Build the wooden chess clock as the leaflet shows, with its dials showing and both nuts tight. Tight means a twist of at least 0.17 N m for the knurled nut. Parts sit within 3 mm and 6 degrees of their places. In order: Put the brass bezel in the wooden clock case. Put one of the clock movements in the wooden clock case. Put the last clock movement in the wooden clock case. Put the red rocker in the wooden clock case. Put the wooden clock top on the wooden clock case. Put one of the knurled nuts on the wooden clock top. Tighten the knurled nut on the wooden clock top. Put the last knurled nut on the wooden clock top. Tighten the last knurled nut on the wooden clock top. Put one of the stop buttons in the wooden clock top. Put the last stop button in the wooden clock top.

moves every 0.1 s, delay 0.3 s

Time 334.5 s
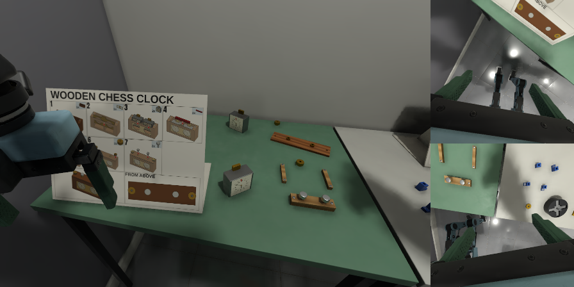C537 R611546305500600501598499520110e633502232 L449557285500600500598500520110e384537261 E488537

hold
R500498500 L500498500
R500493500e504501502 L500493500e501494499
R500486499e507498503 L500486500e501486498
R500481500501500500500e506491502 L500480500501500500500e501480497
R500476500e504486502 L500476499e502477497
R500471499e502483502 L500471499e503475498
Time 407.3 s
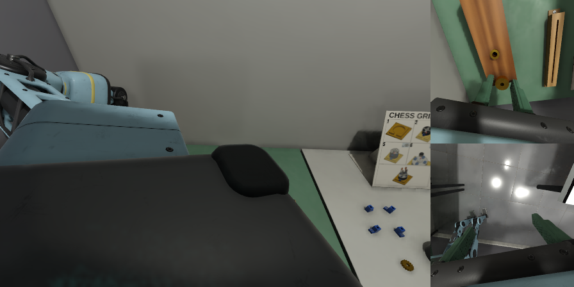C540 R612551135501600500534499406110e545511099 L411629399500600500468501405033e404536332 E570540

L500500500499456500500e506492505
L501500500499480500500
hold
hold
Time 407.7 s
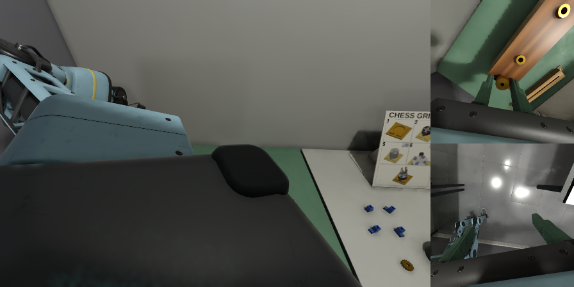C540 R612551135501600500534499406110e545511099 L411629399500600501554500416033e407530335 E570540

L500499500500504500484
L500500500500524500500
L500500500501547500500e493509493
L500501499501557500500
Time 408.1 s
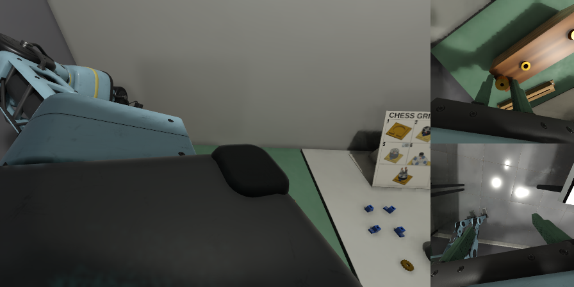C540 R612551135501600500534499406110e545511099 L412629399500600500568500426033e408530336 E570540

L500501499500559500500e492512493
L499501500500558500500
L499501500500558500504e494511495
L499501500501559501500
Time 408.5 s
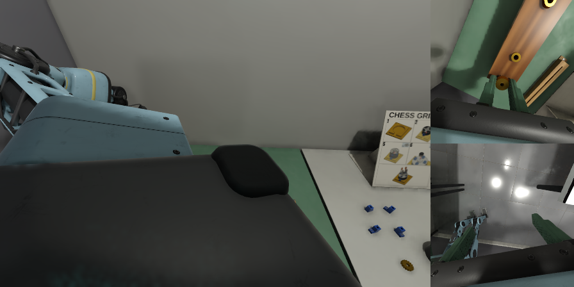C540 R612551135501600500534499406110e545511099 L411629399501600501517501401024e405533333 E570540

L500501500501559501500e495509495
L500501500500559500500
L500501500500559500500e496510496
L500501500500559500500
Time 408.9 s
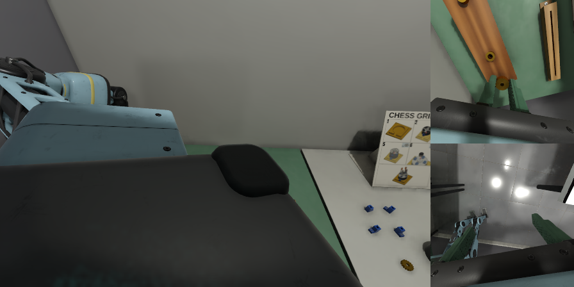C540 R612551135501600500534500406110e545511099 L411629399501600500435501424024e403538331 E570540

L500501500500558500500
L500501500500559500500e497508496
L500501500501559500500
L500501500501559500500e497508495
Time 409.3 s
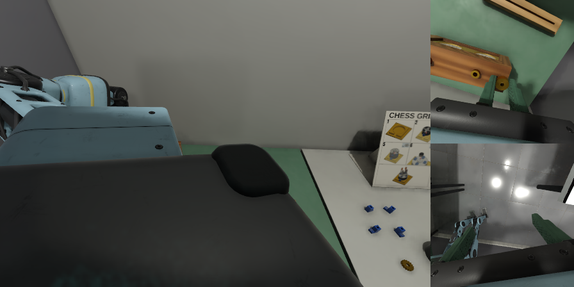C540 R612552135501600500534499406110e545511099 L412629399500600500400500502024e401541330 E570540

L500501500500559500500
L500501500500559500500
L501501500500558500500e498507498
L501501499500559500500
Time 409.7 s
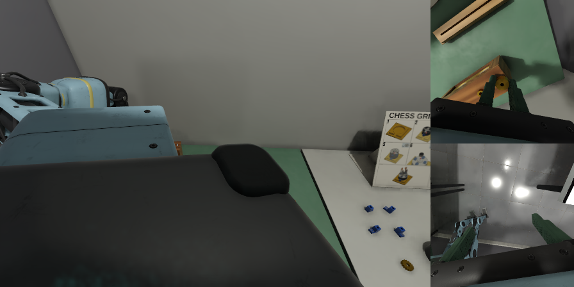C540 R612551135501600500534499406110e545511099 L411629399500600501438500579024e400544328 E570540

L500501499500559500500e499506498
L500501499500559500500
L501501499500559500500e499506498
L500501499500560500500
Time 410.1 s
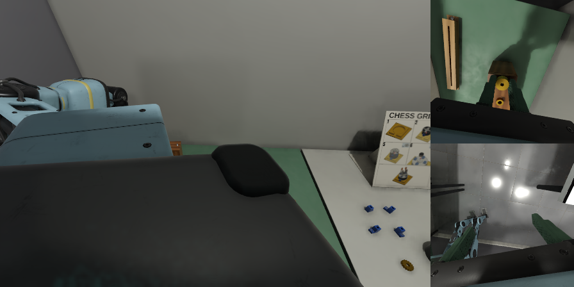C540 R613551135501600500534499406110e545511099 L412630399500600501521499598024e400547328 E570540

L500501500500555500500
L500501500500534501500e500503500
L500501500500512501500
L500501499500502500500
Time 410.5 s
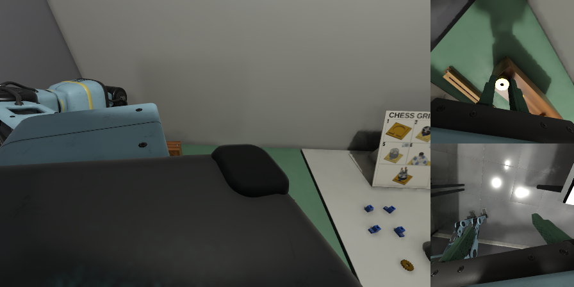C540 R612551135501600500534499406110e545511099 L411629399501600501589499545024e399548327 E570540

hold
L500501499499496500515
L500501499499476500509
L500501499500455499500
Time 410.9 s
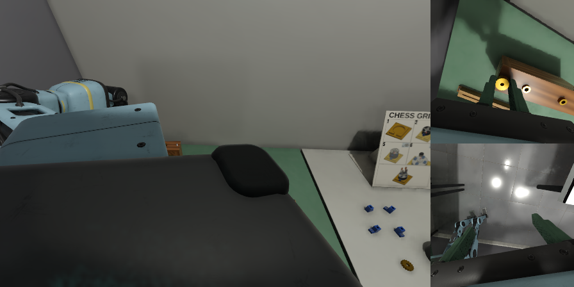C540 R612551135501600500534499406110e545511099 L411629399500600501599500516024e399549327 E570540

L500500500500445499500e500498500
L500499501500443500500
L500499501500443500500e501497502
L500500500500443500500
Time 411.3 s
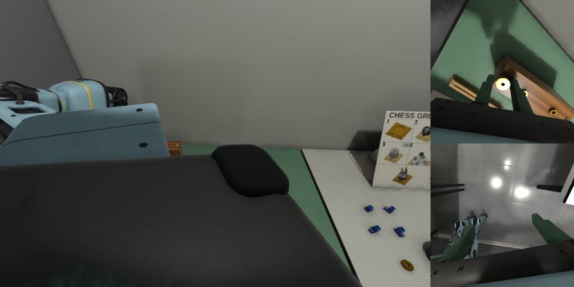C540 R612551135501600500534499406110e545511099 L411630399500600500587499549033e399548327 E570540

L500500500500443499500e501497501
L501500500500443499500
L500500500500442500500e501496502
L500500500499441500500
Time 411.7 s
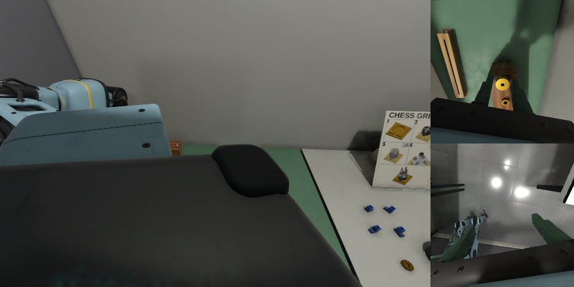C540 R612551135501600500534499406110e545511099 L411629399500600500521499598033e400546328 E570540

L500500500499440500500e501495502
L500500500500441500500
L500500500500440500500
L500500500500441500500e503494502
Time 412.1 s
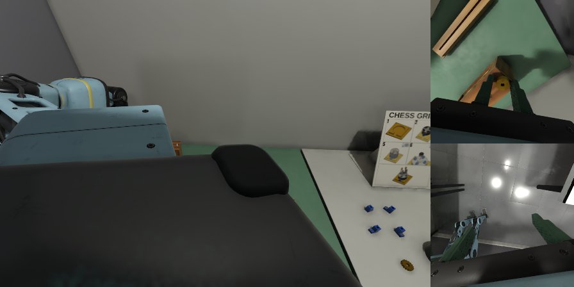C540 R612551135501600500534499406110e545511099 L411629399501600500438500579033e400544329 E570540

L500500500500440500500
L500500500500440500500e502494502
L500500500500440499500
L500500500500441499500
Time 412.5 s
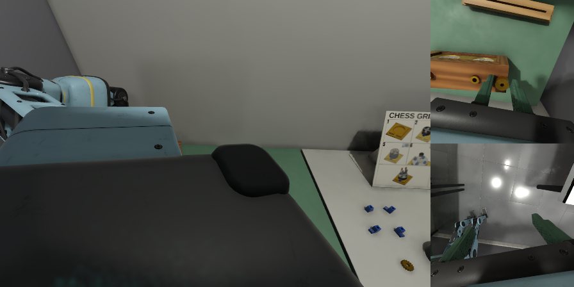C540 R612551135501600500534499406110e545511099 L412630399500600500400500502033e401541330 E570540

L499500500499440500500e505491505
L500499500499440500500
L500499500500440500500e505491505
L500500500500441500500
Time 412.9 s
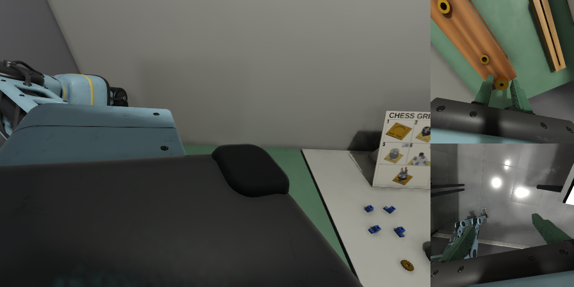C540 R612551135501600500534499406110e545511099 L412630399501600501436501423033e403538331 E570540

L500500500500456500500
L500500500500479500500
hold
hold
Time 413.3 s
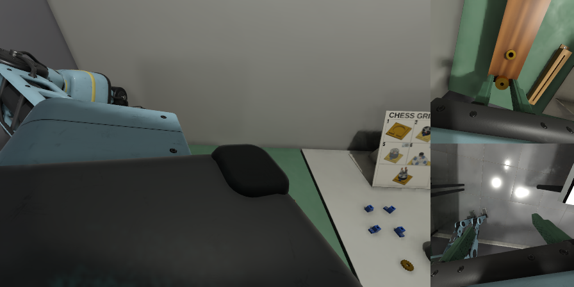C540 R612551135501600500534499406110e545511099 L411629399500600501520500402033e405534333 E570540

L500500500500505500484
L500500500500523500500e496507497
L500500500500543500500
L500500500500553500500e494511495
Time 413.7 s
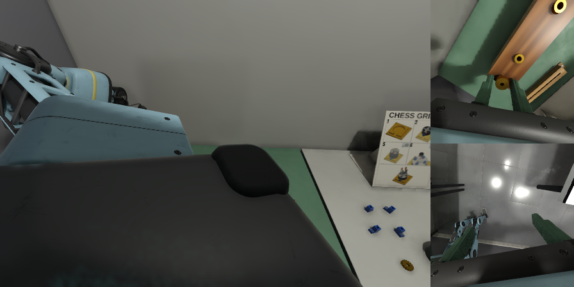C540 R612551135501600500534499406110e545511099 L411630399500600501538501408033e406532334 E570540

L500500500500555500500
L500500500500556500500e495510495
L500500500500556500504
L500501499500555500500e496509495
